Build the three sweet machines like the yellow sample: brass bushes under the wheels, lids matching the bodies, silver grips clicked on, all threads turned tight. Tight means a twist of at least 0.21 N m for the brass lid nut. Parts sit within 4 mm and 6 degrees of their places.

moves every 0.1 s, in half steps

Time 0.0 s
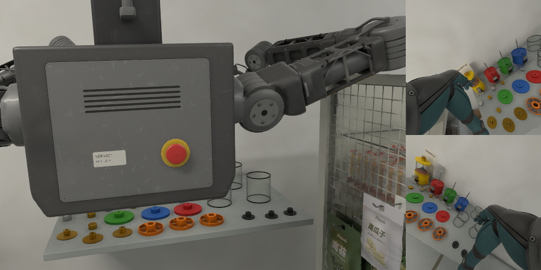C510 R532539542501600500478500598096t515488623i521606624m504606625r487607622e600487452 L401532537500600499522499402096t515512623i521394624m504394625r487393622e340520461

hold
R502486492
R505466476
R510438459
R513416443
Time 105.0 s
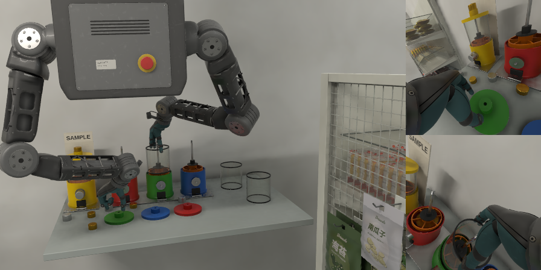C510 R445583642498600498453501588096t515488623i521604625m504602625r487599622e533543570 L412625576508597524595499470034t515487624i515420625m506457574r490460566e366555498

R500510500t500525504m500488500r501499500
R500510500
R502512500
R500512500i499488503r501496501
hold
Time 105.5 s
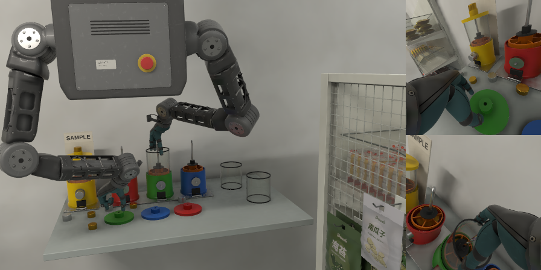C510 R445585642498600498453501588096t515488623i521604625m504602625r488598622e532543569 L412625576508597524595499470034t515487624i515420625m506457574r490460566e366555498

hold
hold
L503506512
L507512524t500499500i501501500
L508522531t500494500i501506500m500500499
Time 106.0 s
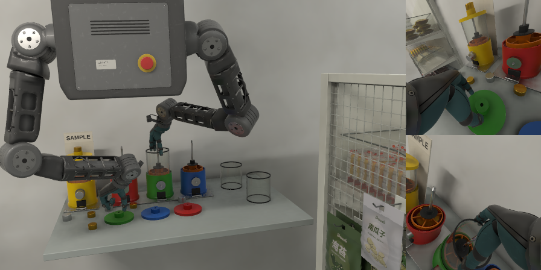C510 R445586642498600498453501588096t515488623i521604625m504602625r488598622e532543569 L412626579508597525595499470033t515486624i515420625m506457574r490460566e367556500

L509528525t500495500i500505500m500500501
L505532512t500495500i500505500
L502528504t500496500i500505500m500500501
hold
L500506498t500497500i500505500
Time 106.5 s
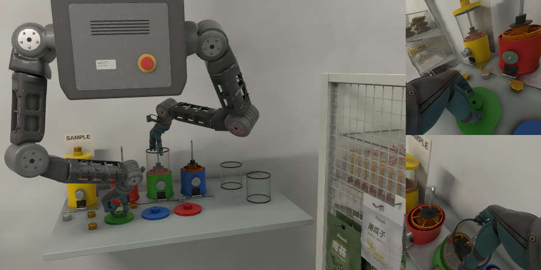C510 R445586642498600498453501588096t515488623i521604625m504602625r488598622e532543569 L413632581508597525595499470022t515479624i515428625m506457575r490460566e370557503

Lt500496500i500505500
hold
Lt500496500i500505500
Lt500497499i500504499m500500499
Lt500489498i501512497m500500497r500500498
Lt501482495i502518494r500500497
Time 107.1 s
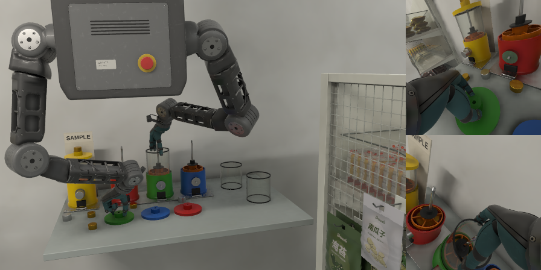C510 R445586642498600498453501588096t515488623i521604625m504602625r488598622e532543569 L413633581508597525595499470018t515477624i515432625m506457573r490460565e370557503

Lt502480495i503519494m500500497
Rt500512503i499494502m501494501r500499500 L500486500t502480494i503519494m500500497r500500497
Rt501500500i500499500m500500501r500500501 L500462500t502480495m500500497r500500497
Rt500498499i500502499m500502500r500502500 L504434508500506500500m500500497e480498497
Rt500497499i500503499m500504499r500504500 L509412521500516500500m500500497r500500497e472498506
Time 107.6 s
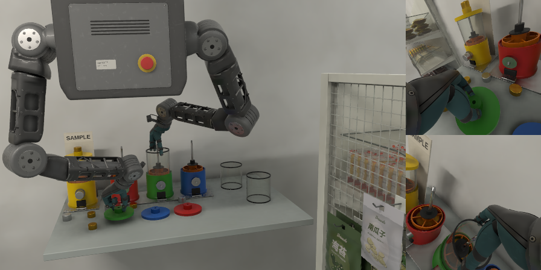C510 R445585642498600499453500588096t516485622i521605624m504603626r488598623e532543569 L414626582509597524595499469016t515476624i516433625m506457569r490460560e369556502

R500486500t500494498i500510495m500510496r500514496 L516398539500528500500e467498518
R500458500t500491494i501515491m500510495r500515495 L523394549500538500500m500500497r500499497e468496530
R512430505500506500500t500493495i501511493m500509495r500513494 L529394558500546500500e470496542
R533418514500514500500t500498498i500503497 L529394560500548500500e471496548
R565444522498528500500i500499500r500503498 L531394560500546500500m500499498r500499499e477498555
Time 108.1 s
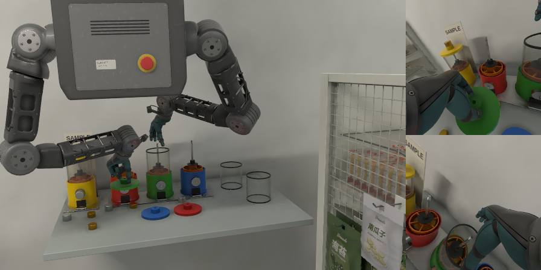C510 R447574643498600499457501590096t515476617i521618617m504615620r488615616e534541571 L420600593516597520580499439016t515476624i516433625m506457565r490459557e361556510

R594494531498542500500 L531394560502546500500e481496561
R616538536500552498500m500501500 L531394560502546500500e484494567
R622552541500556498500t500500499 L529394558500548500500m500499499r500499499e490490574
R620550543500556498500 L532402566500548500500e497488582
R620550543500554498500 L540416578500550500500e505484590
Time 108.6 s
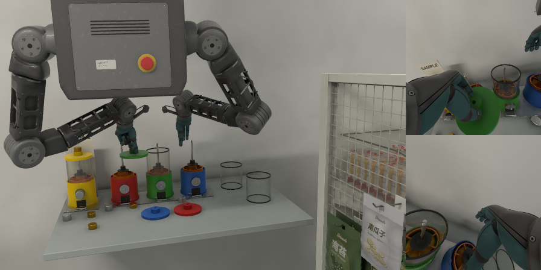C510 R475580652498600499499501600096t516478617i521616618m504617620r487616616e542541564 L428574608523597512548499413017t515476624i516433625m506455563r490457556e358554528

R620552541500554496500 L547444593500550498500e511480595
R622552541500554496500 L552476603500548498500
R620552541500554498500 L554502607500546498500
R622550539500554498500e498500502 L554516605500544500500
R620550539500554498500e493498510 L545518589500536500500
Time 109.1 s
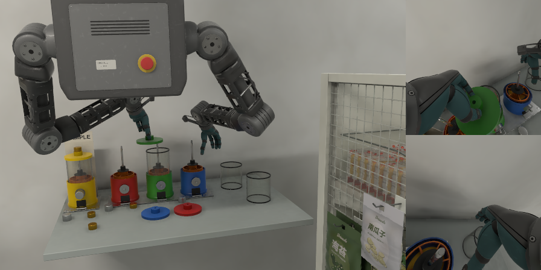C510 R505593661499600499545502589096t516478617i521616618m504617620r487616616e544542561 L442568632526597501509499400017t515476624i516433625m506455563r490457556e364548551

R616546540502552496500e487498517 L534516568502526498500
R598544533502544496500 L520512541502516498500
R573534524500534498500 L507508516
R545520515500522500500 L502502502500502500500
R520508507
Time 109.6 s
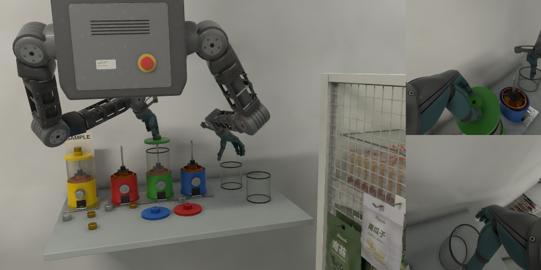C510 R527602669500600499573501568096t516478617i521616618m504617620r488616616e540541565 L447570642526596498495499400017t515476624i516433625m506455563r490457556e367545558

L500502500
hold
hold
hold
L500502500
L500504500498500502500
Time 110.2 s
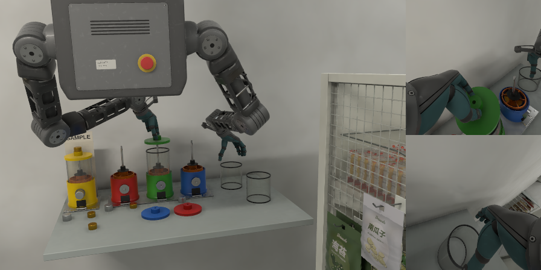C510 R528602669500600500573500568096t516478617i521616618m504617620r488616616e540541566 L447570642526596498495499400017t515476624i516433625m506455563r490457556e367545558

L500508500
L500508500
L498512498
L498512498
L500512500
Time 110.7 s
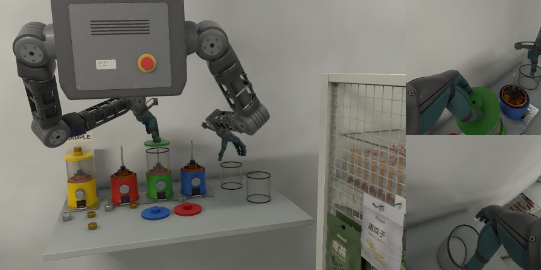C510 R528602669500600500573500568096t516478617i521616618m504617620r488616616e540541566 L446573642526597497495498400017t515476624i516433625m506455563r490457556e367545557

L502510500
L500510500
L500510500
L500512500t503480495
L500512500
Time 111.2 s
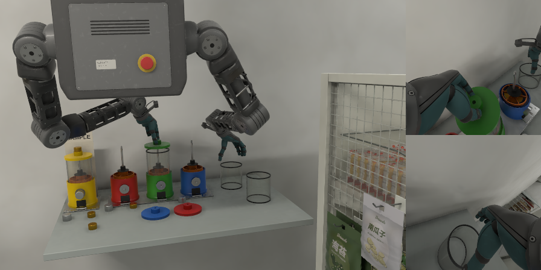C510 R528602669500600500573500568096t516478617i521616618m504617620r488616616e540541566 L447575642526597497495498400017t515476624i516433625m506455563r490457556e367545557

L500510500
L498510500
L500510500
L500512500
L500510500
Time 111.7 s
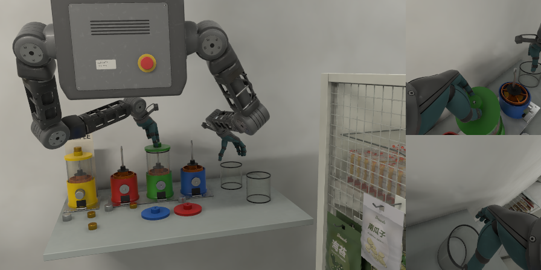C510 R528602669500600500573500568096t516478617i521616618m504617620r488616616e540541566 L446578642526597497495498400017t516475624i516433625m506455563r490457556e367546556

L500510500
L500510500
L500510500
L500506500
hold
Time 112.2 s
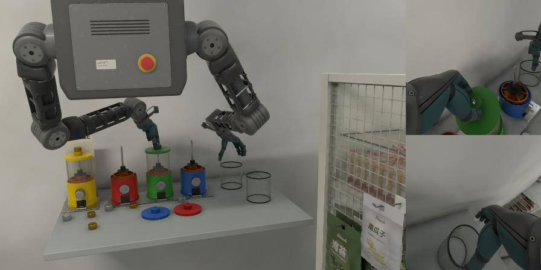C510 R528602669500600500573500568096t516478617i521616618m504617620r488616616e540541566 L447580642526597497495499400017t516476624i516433625m506455563r490457556e367546555

L500502500
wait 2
R500522500
R498542500t499504503i500495503m500494503r500496503
R498552498
R498544500t500504502i500495503m500494503r500495503
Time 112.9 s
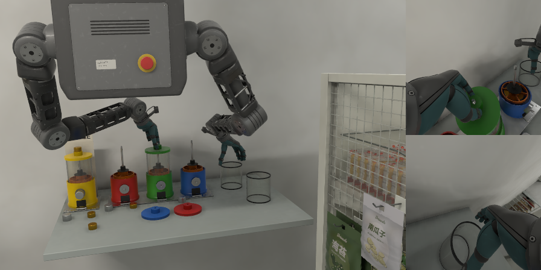C510 R528608669500600499573500568096t515479618i521614620m504614621r488615617e538542566 L446580642526597497495499400017t516475624i515433625m506455563r490457556e367546555

R500526500i500495503m500495503r500494503
R500510500t500506503i500496503m500496503r500494503
Rt500504503i500495503m500495502r500495502
Rt500504502i500495502m500494500r500495501
Rt500506502i500494502m500495500r500495500
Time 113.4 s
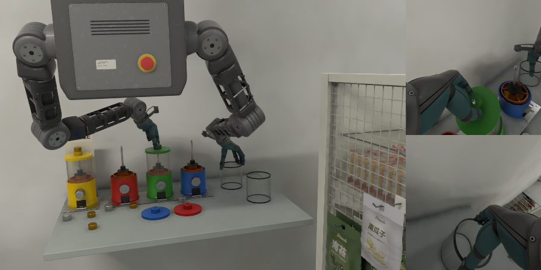C510 R528612669500600500573500568096t515485622i521607624m504606625r488606621e536543566 L447580642526597497495499400017t516475624i515433625m506455563r490457556e367546555

Rt500502501i500499500m500495500r500495500
Rm500494500r500495500
Rt500505502i500499500m500499500r500496500
Rt501513504i500496501m500499500
R500502500500500500500
hold
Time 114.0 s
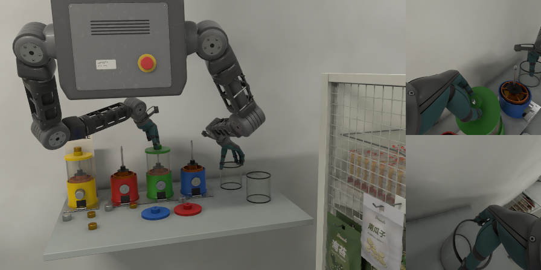C510 R528612669500600500573500568096t515484622i521604625m504601625r488598621e536543566 L447580642526597497495499400017t516476624i515433625m506455563r490457556e367546555

R500502498t500511503
hold
hold
Rt500512504i500495502m500498501 Lt501480494
Rt500513504m500497501
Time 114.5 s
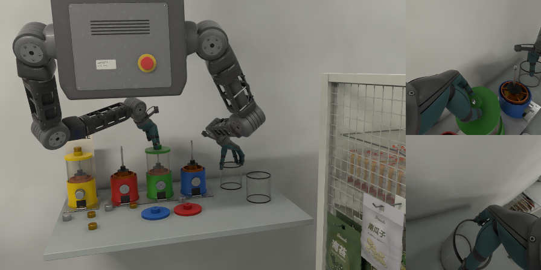C510 R528612669500600500573500568096t515485622i521603625m504602625r488598621e537543566 L447580642526597497495499400017t516475624i515433625m506455563r490457556e367546555

Rt501515504
Ri499493502m500495500r500498500
R500498500 Lt501485496i502514496
R500474500t500515504i499490503m501493501r500496501 Lt500495499i500505499
R496442500500498500500t499516504r500497501 Lt500501500i500499500
